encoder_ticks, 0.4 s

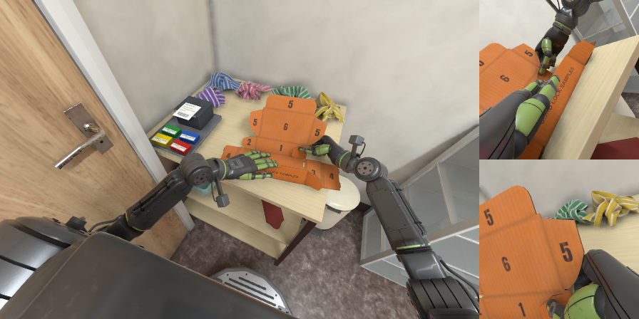R joints 35 23 -35 79 73 -38 33, 595 -30 841, -1 89 -47, 100 0 -1, 0, tips 17 37 122, 17 55 123, 6 45 63, -10 43 56, -22 42 51. L joints 4 30 -20 126 38 -60 -6, 417 106 806, 23 -20 -95, -71 63 -31, 25, tips 56 -104 74, 27 -142 98, 8 -146 110, -18 -145 97, -40 -123 85. Torso joints 372. Base. Camera 92 27 1335, 59 22 -78, 35 -94 0
2447,2305,1650,2945,2879,1620,2425,0,17,37,122,17,55,123,6,45,63,-10,43,56,-22,42,51,2093,2392,1821,3476,2484,1368,1975,25,56,-104,74,27,-142,98,8,-146,110,-18,-145,97,-40,-123,85,372,0,0,2048

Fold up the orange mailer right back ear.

2445,2306,1651,2945,2876,1623,2425,0,16,50,117,19,44,118,6,44,64,-10,43,55,-21,42,52,2097,2395,1827,3535,2467,1305,2022,24,56,-104,73,27,-143,97,8,-144,111,-18,-145,97,-40,-123,85,372,0,0,2048
